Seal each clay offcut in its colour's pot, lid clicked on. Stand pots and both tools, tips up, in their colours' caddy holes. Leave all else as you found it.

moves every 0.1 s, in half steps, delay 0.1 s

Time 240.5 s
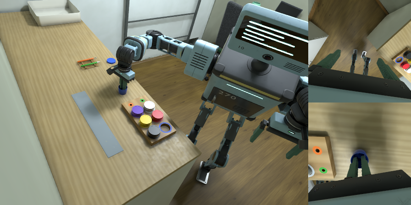C544 R487691464500600500423500564011e523645531 L620631343500600500410500544110e689610340

hold
hold
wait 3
R500480502
R498462508500502500500
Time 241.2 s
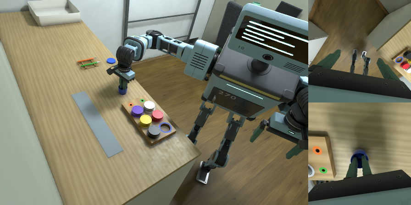C544 R487691464500600500423500564014e523645531 L620631343500600500410500544110e689610340

R488460536500508500500
R474468568500514500500e528494530
R468480588500520500500e538486540
R466490596500524500540e540496536
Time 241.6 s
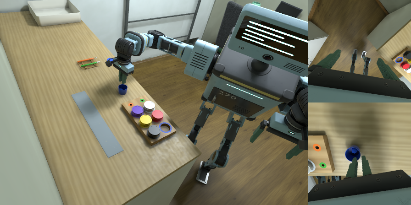C544 R484682474500600500428500569014e528644537 L620631343500600500410500544110e688611340

R464496598500526500540e534502528
R464500596500526500540e532492526
R464502596502528500540e528480524
R464500598502528500500e524480520
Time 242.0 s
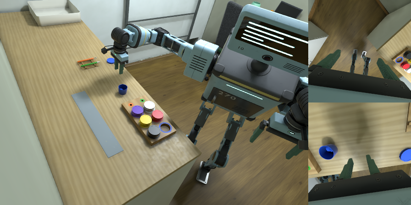C544 R477682493500600499441501580047e534644541 L620631343500600500410500544110e688611340

R464502598500526500500
R464502598500526500500
R464504598500526500500
R464506596502524500500
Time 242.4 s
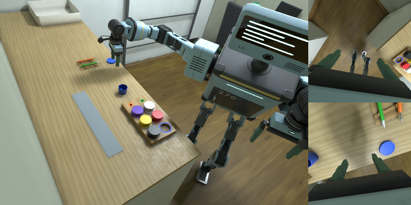C544 R469682514501600499458501591072e538642545 L620631343500600500410500544110e689610340

R466514586502520500500
R472520574502514502500
R482524550
R490522524500502500500
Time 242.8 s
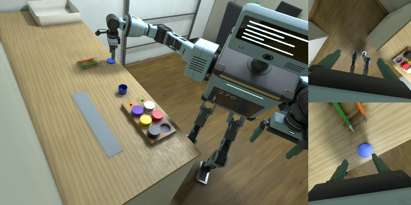C544 R462685535500600500473500596072e537642544 L620631343500600500410500544110e689610340

R494514506
R498504500
R500500500
hold
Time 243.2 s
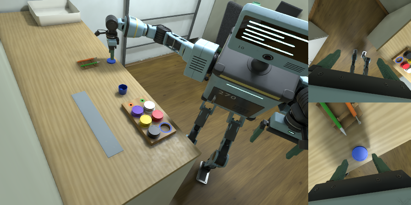C544 R461687537501600500473501596072e536642544 L620631343500600500410500544110e689610340

R500502500
R500514500
R500526500
R500538500
R500544502
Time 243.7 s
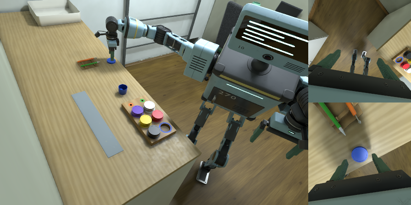C544 R461690537501600500473500596072e536643544 L620631343500600500410500544110e689610340

R500536502
R500522500
hold
R500502500
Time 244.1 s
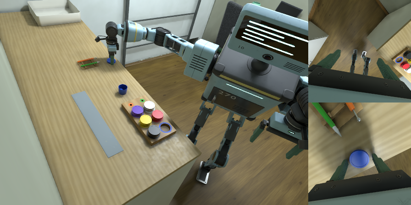C544 R461698537501600500473500596072e537646543 L620631343500600500410500544110e689610340

R500500500500500502472
hold
R500500500500500500500
hold
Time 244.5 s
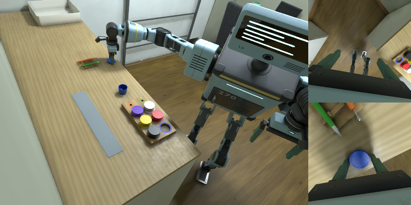C544 R461698537500600500473500596057e537646544 L620631343500600500410500544110e689610340

hold
hold
R500480500
R502456494e496482502
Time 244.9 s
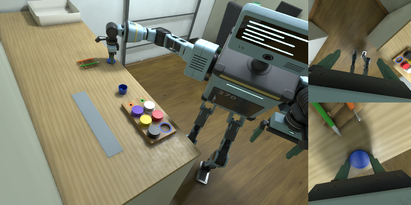C544 R461696537500600500473500596056e537646544 L620631343500600500410500544110e689610340

R508436476e500476504
R514426456e500476504
R522438432
R528458414
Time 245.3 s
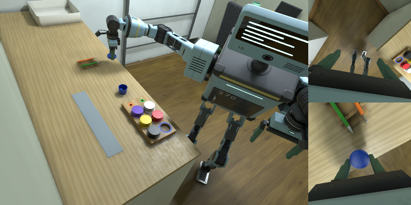C544 R463683530500600500474500596056e537642544 L620631343500600500410500544110e688611340

R530476404
R530490398
R532498396
R532500396
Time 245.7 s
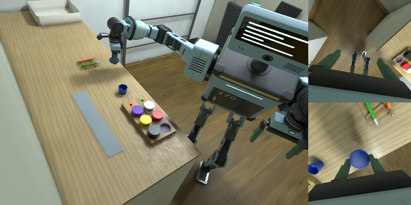C544 R470679506500600500473500596056e535642543 L620631343500600500410500544110e688611340

R532500396
R532500396500500500500e468490476
R532500394
R532500398
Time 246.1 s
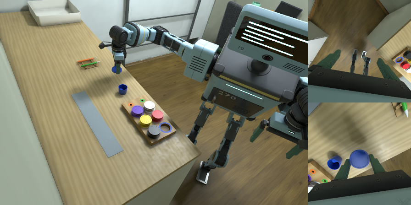C544 R477679483500600500474499596056e528641538 L620631343500600500410500544110e688610340

R528500406
R526500414
R520500436
R512498460
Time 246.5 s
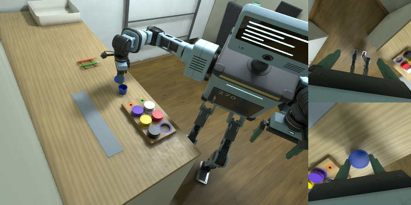C544 R483679466500600500473500596056e522640532 L620631343500600500410500544110e688611340

R506500482
hold
hold
hold
hold
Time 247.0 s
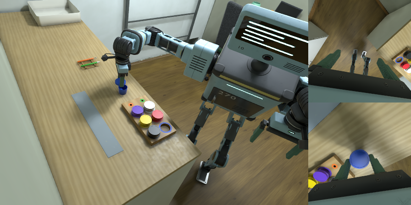C544 R484679463500600500474500596056e519639529 L620631343500600500410500544110e688611340

hold
R498500502
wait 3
R510516502
R520534506
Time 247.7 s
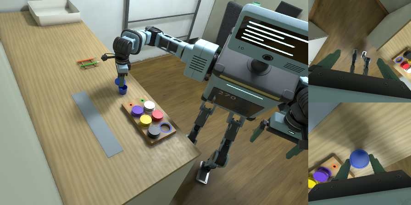C544 R484679463500600500474500596056e520640529 L620631343500600500410500544110e688611340

R520540506
R516538504
R508532502
R502528500e502496502
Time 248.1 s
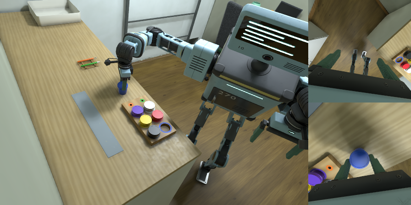C544 R487687464500600500474500596056e522640532 L620631343500600500410500544110e688611340

R500524500e500492500
R500524500
hold
hold
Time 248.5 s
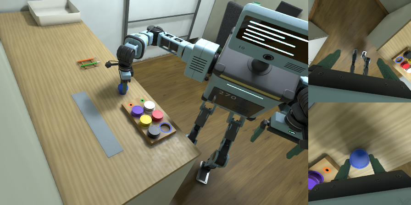C544 R488690464499600500474500596056e523640532 L620631343500600500410500544110e689610340

R500518500
hold
hold
R500496500
R502474498500498498500
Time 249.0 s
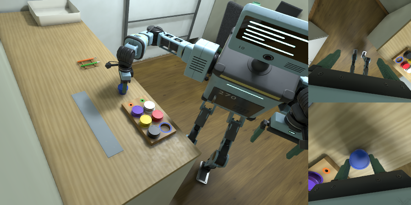C544 R488690464500600500474500596056e523640532 L620631343500600500410500544110e689611340

R508440490500490500500
R520418480500480500500
R538426460500472500500
R552448442502468500500
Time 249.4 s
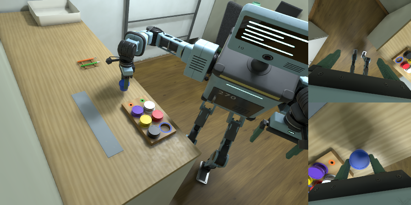C544 R490679462500600499466500594056e521640530 L620631343500600500410500544110e688610340

R560468432502464500500
R562484432500464498500
R560494434500464498500
R560498434500464500500
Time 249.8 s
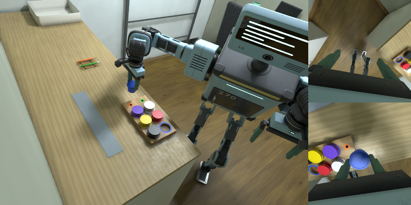C544 R504671446500600500440500580056e512636518 L620631343500600500410500544110e688610340

R558500434498464500500
R558500434498464500500
R560498434500464500500
R560500434500464500500
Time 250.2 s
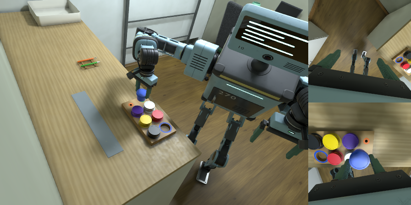C544 R517671432500600500421500561056e505631504 L620631343500600500410500544110e688610340

R562500432500464498500e474480416
R562500432500464498500e478486410
R564500428500464500500
R566502426498466500500
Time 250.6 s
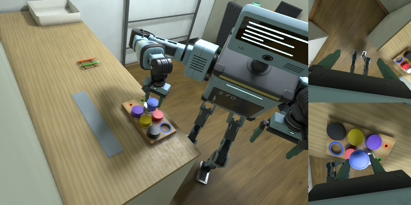C544 R528671419500600501409500541056e501628490 L620631343500600500410500544110e688611340

R564504430498470500500
R558506438500476500500
R540510456500486500500
R524512474
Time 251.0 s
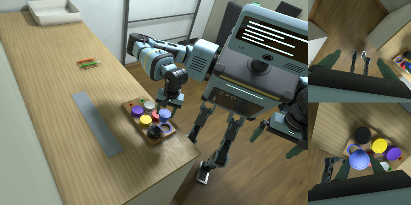C544 R542672404500600500402500519056e501624468 L620631343500600500410500544110e688611340

Re500506488
R502502498
hold
hold
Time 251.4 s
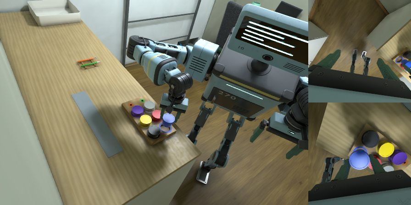C544 R545674401500600500401500517056e501624463 L620631343500600500410500544110e688611340

R500512504
R502528510
R502542516
R502550518e498508516
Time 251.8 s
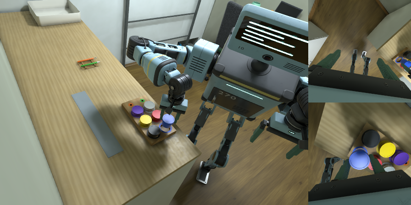C544 R545677402500600500401500517056e501625464 L620631343500600500410500544110e688611340

R502548512
R502538504
R500530500
R500522500500500500510
